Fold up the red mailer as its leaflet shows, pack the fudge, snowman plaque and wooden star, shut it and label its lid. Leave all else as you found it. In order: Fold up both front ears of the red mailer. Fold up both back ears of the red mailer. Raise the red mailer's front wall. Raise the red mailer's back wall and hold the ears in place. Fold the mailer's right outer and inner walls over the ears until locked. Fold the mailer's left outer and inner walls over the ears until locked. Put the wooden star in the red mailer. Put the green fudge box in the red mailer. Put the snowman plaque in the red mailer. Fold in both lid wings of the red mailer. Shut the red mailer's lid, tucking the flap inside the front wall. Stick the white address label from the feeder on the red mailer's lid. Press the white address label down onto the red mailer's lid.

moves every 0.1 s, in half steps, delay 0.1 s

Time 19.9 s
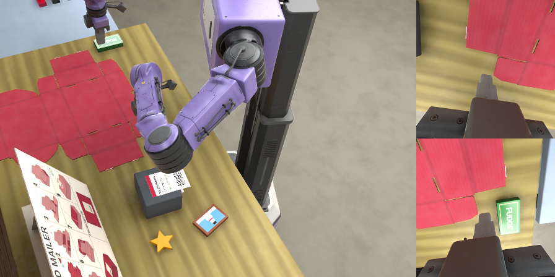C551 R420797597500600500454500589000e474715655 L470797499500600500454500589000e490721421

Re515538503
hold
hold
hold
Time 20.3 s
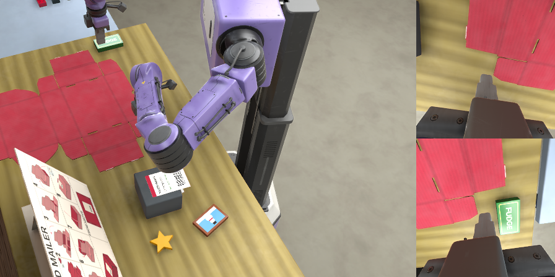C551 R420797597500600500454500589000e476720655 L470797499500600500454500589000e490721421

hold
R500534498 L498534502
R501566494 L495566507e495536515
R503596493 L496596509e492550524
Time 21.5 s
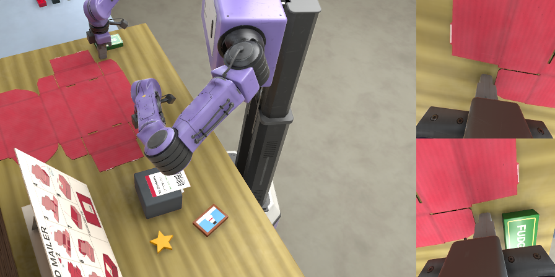C551 R420814596499600500454499589000e473727651 L469814501500600500454500589000e489730425

R507514495 L499516506
R512508490 L499508514
R517504483 L496506521
R522502477498502498500e504506501 L494504523
R536500473498506498500e507506503 L497502507502504502500
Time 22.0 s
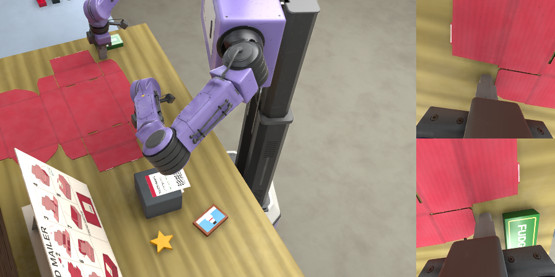C551 R421814595499600501454499589000e473727651 L469814502500600499454501589000e487730426

R546500473498510498500 L503500483500510500500
R561498466498514498500 L509500460500514500500
R571498458498514498500 L514500446500516500500e543488459
R575498453498516498500 L516500444502516502500e549486456
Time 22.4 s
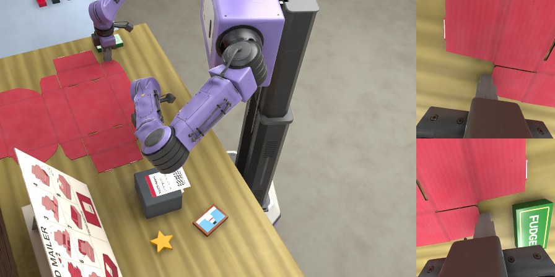C551 R428814592499600501459499591000e475727652 L470814499501600499459501591000e490728423

R573500456498516498500 L514500446502516502500
R571504456498516498500 L513502451502516502500
R568506459496514499500 L511502453502514502500
R551506466495510497500 L508504468502510502500
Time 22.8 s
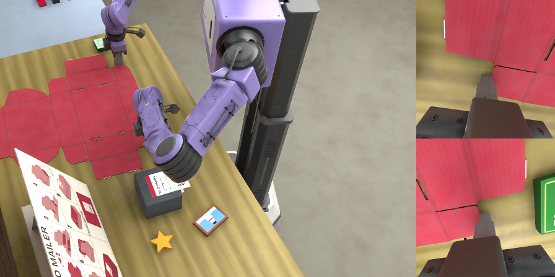C551 R438814586499600502467498594000e476727653 L473814490500600499467501594000e498726417

L505504481
R517504484
hold
R506502491498500498500
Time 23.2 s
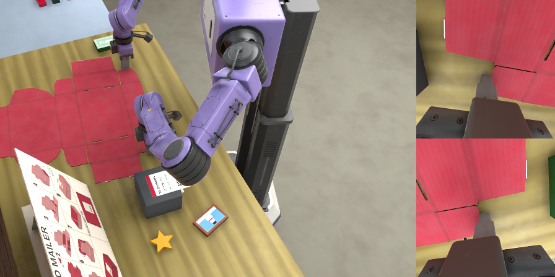C551 R443814583499600501470499595000e476728653 L473814486500600500470500595000e500725415

hold
hold
hold
R506492489 L500504500
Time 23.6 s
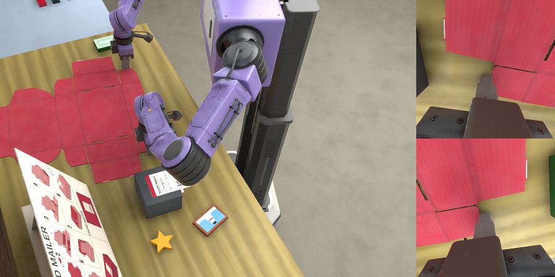C551 R443814583499600501470498595000e476728653 L473814486500600500470500595000e500725415

R507478484 L501506496
R510456476e501490506
R512438467495500497500e496486503
R517426450491500498500e491486498
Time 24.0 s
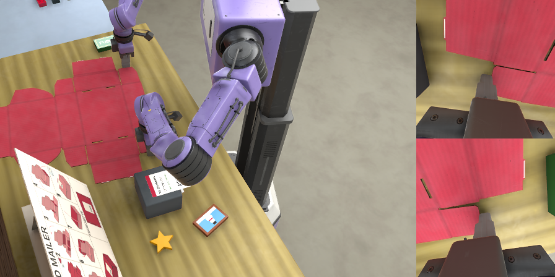C551 R443809582499600501470498595000e476726653 L474814486500600500470500595000e501725415

R523426430489500496500e482488491
R530440409485500495500e474498479
R533460394482500493500e465510466
R534490390483500495500e461522454
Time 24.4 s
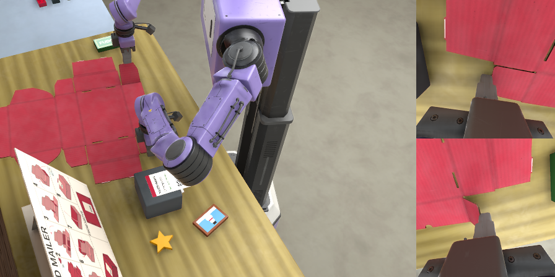C551 R447799571501600496470505595000e472726650 L474814486500600500470500595000e501725415

R533508392483500495500e462530448
R532538400485500497500e467542443
R528562409487500496500e475552442
R522580431e486552450
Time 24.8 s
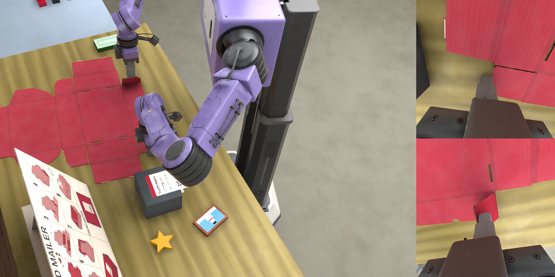C551 R452802554504599488471513595000e467731642 L474814486500600500470500595000e501725415

R515580452e495548460 L500504502
R509560474496500499500 L499500506
R504536489 L498494511
L496478513500500500500
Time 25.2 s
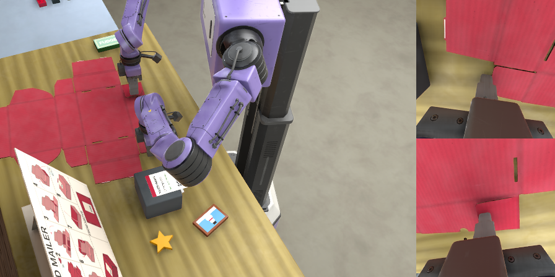C551 R454811548504599486471515594000e466737637 L474814486500600500470500595000e501725415

L494458520
L489440530
L485432541506500501500e485482505
L481432561511500504500
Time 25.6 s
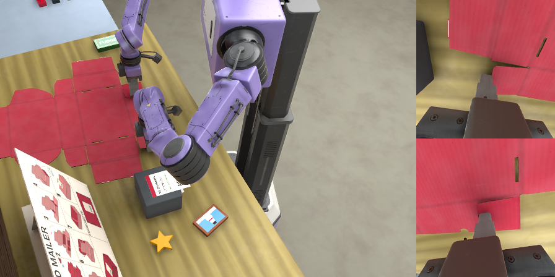C551 R454811549504599486471515594000e466737637 L473806488500600499470501595000e499722415

L476438576515500505500
L471456593515500505500
L466478602515500505500e439512546
L464498600515500505500e439520554
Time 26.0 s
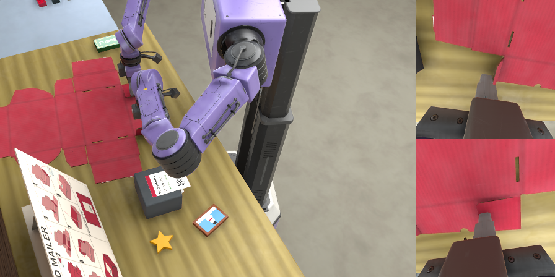C551 R454811548504599485471516594000e466737637 L469798501498600506470494595000e492721420

R500512500500500500500 L468520598515500505500e446534559
L470546591515500503500e454544560
L474566580511500504500e464552560
L481576561509500502500e479552549
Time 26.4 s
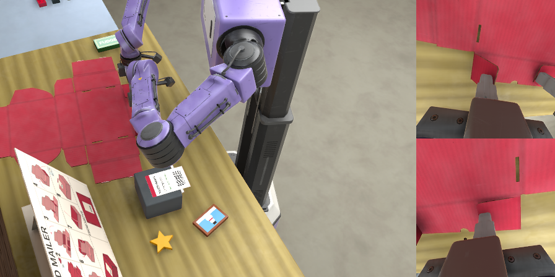C551 R454811548504599485471516594000e466737637 L464803515496599513470487594000e483727429

L487576539e489546539
L494556520
hold
L498514502
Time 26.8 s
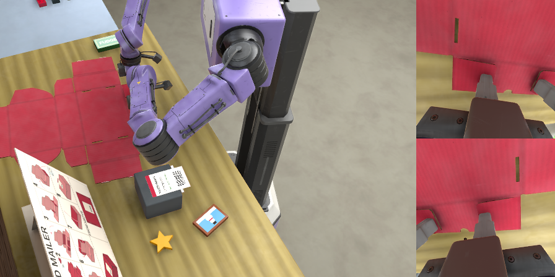C551 R454811548504599485471516594000e466737637 L463811520495599514470485594000e482732434

hold
hold
R492468501 L495468495
R481430506 L487430486e500460478
R443416511502500502500 L458416461498500498500e504444467
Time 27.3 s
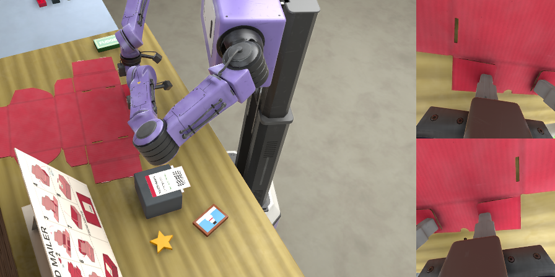C551 R453808548505599485471516594000e465735637 L462808520495599515470485594000e482731433

R407430515507500503500e477460496 L432432433494500499500e511446463
R378464523511500502500e476474480 L412462409491500498500e516458464
R361486530511500502500e475482474 L405486394489500496500e520468468
R358504545513500502500e482488479 L409502383489500496500e524478467
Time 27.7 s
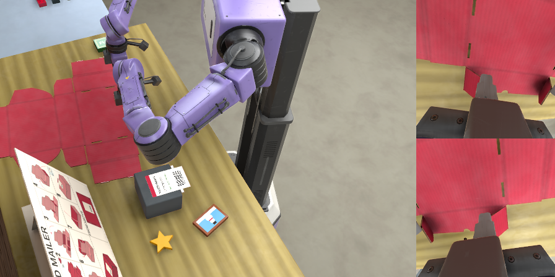C551 R437799552503599489471511595000e462730636 L451799508496599511470488595000e484723427

R362512559511500504500e484490483 L421512374487500496500e529484468
R369516570513500506500e489494484 L432518368487500496500e531488468
R371518573511500506500e488496480 L436520366487500496500e527490472
R370524567511500506500e484502468 L432526368489500496500e521496482
